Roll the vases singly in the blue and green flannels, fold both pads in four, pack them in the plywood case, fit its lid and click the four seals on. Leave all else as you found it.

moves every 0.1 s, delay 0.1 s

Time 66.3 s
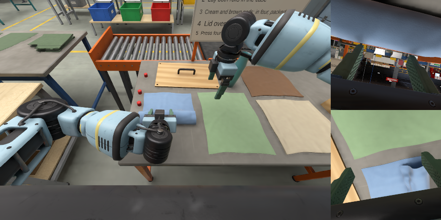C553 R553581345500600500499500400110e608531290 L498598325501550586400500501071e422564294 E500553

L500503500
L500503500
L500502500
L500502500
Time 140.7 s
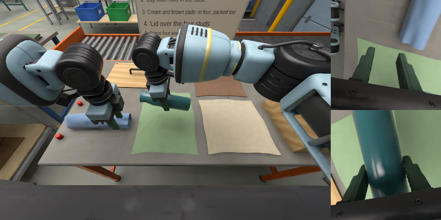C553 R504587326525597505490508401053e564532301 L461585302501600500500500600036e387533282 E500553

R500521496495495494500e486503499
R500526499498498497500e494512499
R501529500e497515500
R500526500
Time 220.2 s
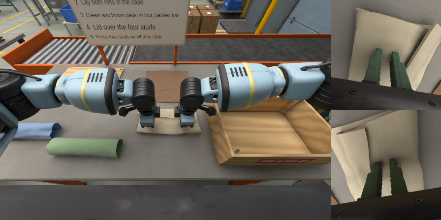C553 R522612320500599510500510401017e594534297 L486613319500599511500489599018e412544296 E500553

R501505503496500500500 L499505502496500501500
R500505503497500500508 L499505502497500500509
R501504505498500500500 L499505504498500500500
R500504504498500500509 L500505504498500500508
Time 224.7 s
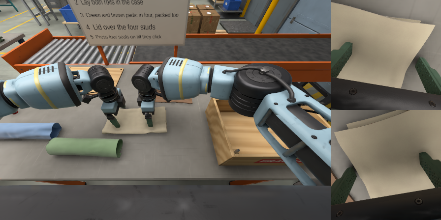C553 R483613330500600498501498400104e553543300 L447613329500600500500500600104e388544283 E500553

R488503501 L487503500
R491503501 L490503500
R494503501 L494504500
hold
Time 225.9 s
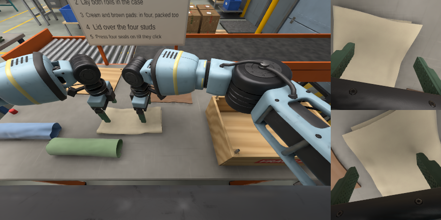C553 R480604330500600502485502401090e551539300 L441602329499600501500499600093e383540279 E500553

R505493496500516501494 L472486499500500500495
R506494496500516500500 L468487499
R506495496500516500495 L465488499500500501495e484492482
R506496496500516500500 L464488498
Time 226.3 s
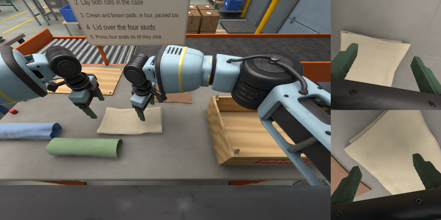C553 R482602328500600502461502408079e554537301 L428597328499600501500499600083e377538272 E500553

R506496496499516500495 L466488498500500500494
R505496496499516500500 L469488498
R506498497500516500495 L470488498500500500495
R506499497500516500500e508495500 L471487498
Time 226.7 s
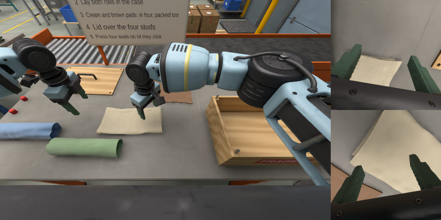C553 R485600326500600501439501420069e557536301 L414591327500600501500499600072e371535264 E500553

R505498497500516500496 L472487497499500501494
R504498498500516500500 L472487497
R504499499500516500497 L473489497500500500497
R504499499500516500500 L476490497
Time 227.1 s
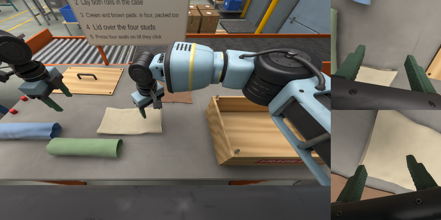C553 R487599325500600502420501440062e560534301 L400585326499600501500499600062e366534257 E500553

R503499498500516500496 L480491497
R503499498500516501500 L485493498
R504499499500516501497 L490496499
R504499499500516500500e504496500 L495498499
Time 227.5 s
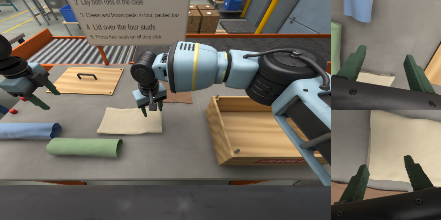C553 R488598325500600502409500459055e562534301 L393582325499600501500499600062e365533254 E500553

R504500499500516500496e503495500 L498499500500499500497
R503500499500516500500
R503500499500515500500 L500501500
R503500499500513500500
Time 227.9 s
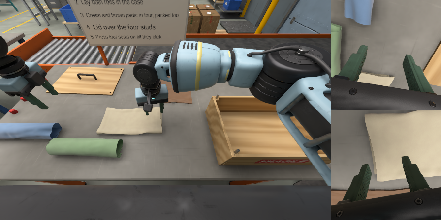C553 R490598324500600502402500482051e564533301 L392581325500600501499499600059e364533253 E500553

R502499500500512500497
R501500500500509500500
R501500500500506500500
hold
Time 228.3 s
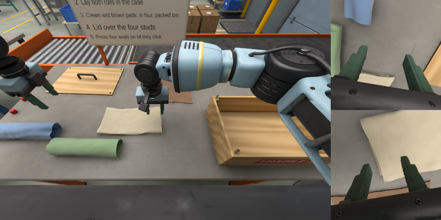C553 R491598324500600502400500499048e564533301 L392582325499600501499499600059e364533253 E500553

hold
hold
R500504500
R499509500
R497514500
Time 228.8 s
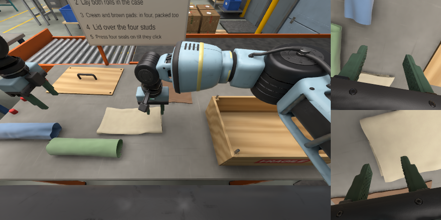C553 R491599324500600502400500500048e565533301 L392582325499600501499499600059e364533253 E500553

R496518501
R496519501
R497518500
R497516500e495506500
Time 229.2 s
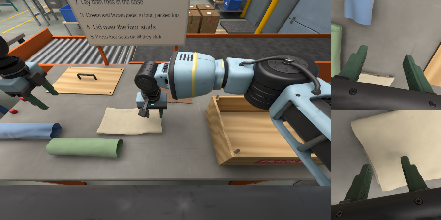C553 R489607324500600501400500500048e563538301 L392582325499600501499499600059e364533253 E500553

R498513501 Le500497500
R498510501
R498507500
hold
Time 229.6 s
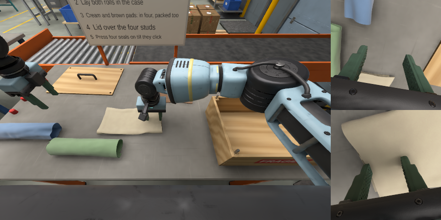C553 R488612325500600501400500500048e561540301 L392582325499600501499499600059e364533253 E500553

hold
R500502500
hold
R500503500
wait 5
R500503500500500500494
R499503500
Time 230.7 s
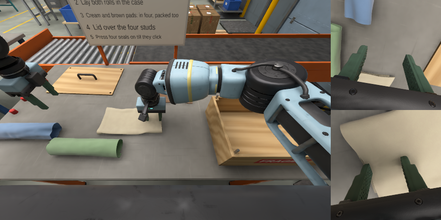C553 R488613325500600502400500500048e560541301 L392582325499600501499499600059e364533253 E500553

R499503500500500500494
R498503500
R498503500500500500495
R498503500
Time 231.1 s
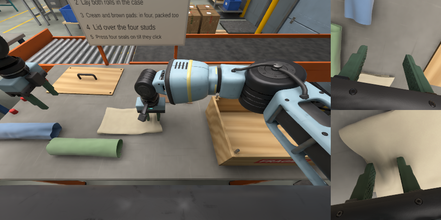C553 R487613325499600502400499500036e560541301 L392582325499600501499499600059e364533253 E500553

R498503500500500499495
R498503500
R498504500499500500494
R498503500
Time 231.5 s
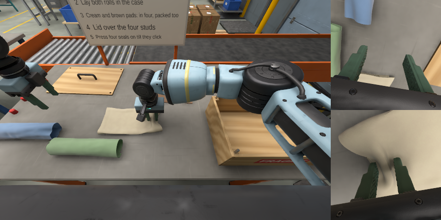C553 R486613325500600502400500500021e559541301 L392582325499600501499499600059e364533253 E500553

R498503500500500500495
R497503500
R498503499500500500494
R498503499
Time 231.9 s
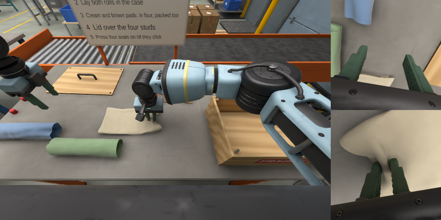C553 R486613325500600502400500500017e558541301 L392582325499600501499499600059e364533253 E500553

R497503500500500500496
R497503500
R498503500500500500497
R498503500
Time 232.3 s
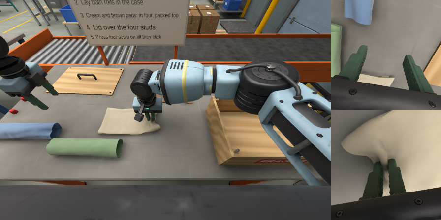C553 R485613325500600502400500500010e557542301 L392582325499600501499499600059e364533253 E500553

R498503499500500500497
R499504499
R500503500499500500497
R500503500
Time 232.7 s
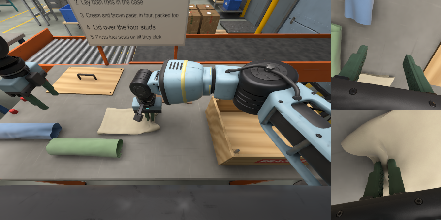C553 R484613325500600502400500500009e556542301 L392582325499600501499499600059e364533253 E500553

hold
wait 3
R501503499 B500502500
R503503499 B500503500
R504504499 B500504500
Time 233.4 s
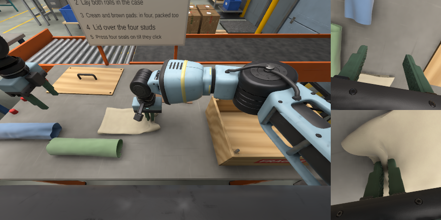C553 R484613325500600501400500500009e556542301 L392582325499600501499499600059e364533253 E500553

R506503499 B500506500
R507503499 B501507500
R508504499 B501508500
R509503499 B500509500
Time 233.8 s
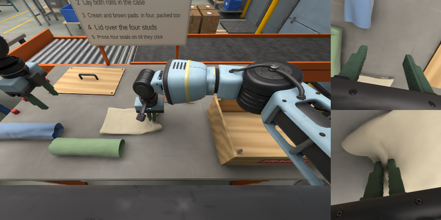C553 R487613325500600502400500500009e559542301 L392582325499600501499499600059e364533253 E500553

R511503499 B500510500
R512504499 B501511500
R513504499 B501512499
R514503499 B501513499
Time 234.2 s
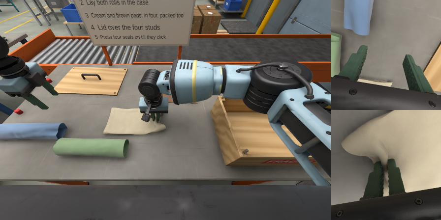C553 R491613325500600502400500500009e564541301 L392582325499600501499499600059e364533253 E500553

R515503499 B501514500
R516504499 B501515500
R517503499 B500515500
R517503499e516497499 B500515500
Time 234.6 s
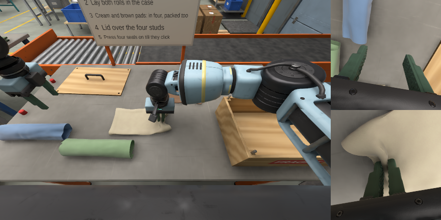C553 R497613324499600502400499500009e570541301 L392582325499600501499499600059e364533253 E500553

R518504498e515497499 B501516500
R518504498 B501517499
R518503498 B501517499
R519503498 B501516500
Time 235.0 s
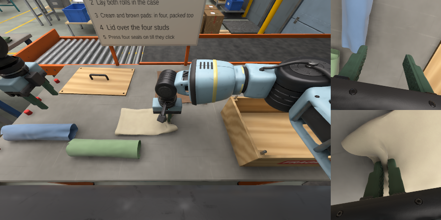C553 R504612324499600502400499500009e577540301 L392581325499600501499499600059e364533253 E500553

R519504498 B501516500
R518503498 B501516500
R518503498 B501516499
R518504499 B501516500
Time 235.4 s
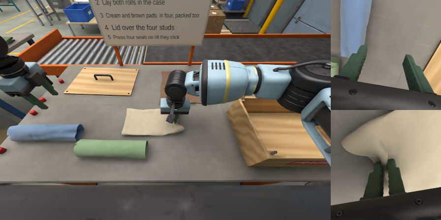C553 R512612323499600502400499500009e584539299 L392581325500600501499499600059e364533253 E500553

R518503499 B501516500
R517503498 B501515500
R516504499e513497496 B501514499
R516503499 B500513500
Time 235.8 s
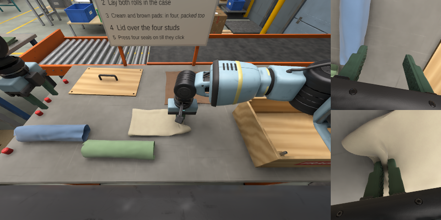C553 R519612323500600502400500500009e591539298 L392581325500600501499499600059e365533253 E500553

R515503499 B500513500
R513503498 B501512500
R512504498 B501511500
R511504498 B501509500
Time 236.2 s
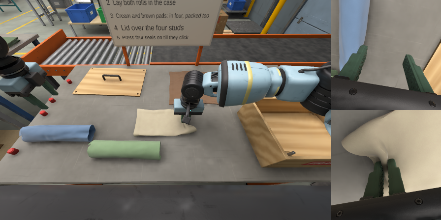C553 R525612323500600502400500500009e596538296 L392581325500600501499499600059e364533253 E500553

R510503498 B500508500
R509503499 B500507500
R508503499 B500507499
R506504499 B500505499
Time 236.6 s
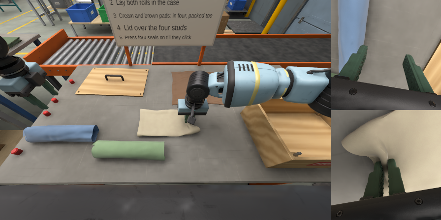C553 R528612323500600502400500500009e599538295 L392581325500600501499499600059e364533253 E500553

R505503499 B500503500
R504503498 B501502500
hold
hold
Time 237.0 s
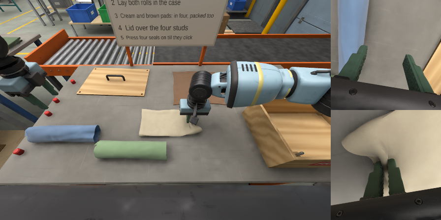C553 R530612323500600502400500500009e600538294 L392581325499600501499499600059e364533253 E500553

hold
hold
R500496500500500500500
R500492500
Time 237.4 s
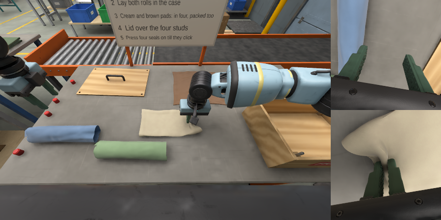C553 R530612322500600502400500500009e600538294 L392581325499600501499499600059e364533253 E500553

R499490500500500500497
R498489500
R497488500
R496487500
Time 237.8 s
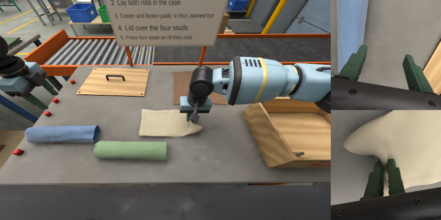C553 R529608322499600502400499500009e600536294 L392581325499600501499499600059e364533253 E500553

R494487500
R492487500
R491487501
R490486501
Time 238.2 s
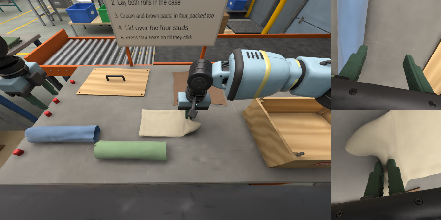C553 R527602322500600502400500500009e599534295 L392581325499600501499499600059e364533253 E500553

R488487500500500499500
R487488500500500498500e485490505
R485489500500500497500e484490505
R484490500500500497500e480493506
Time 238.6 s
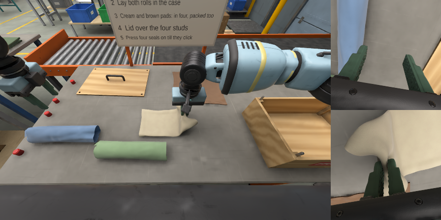C553 R521596322502600502400502500009e594530296 L392581325499600501499499600059e364533253 E500553

R483492500500500497500e478494506
R482493500500500496500
R481494500500500495500
R480496500500500495500
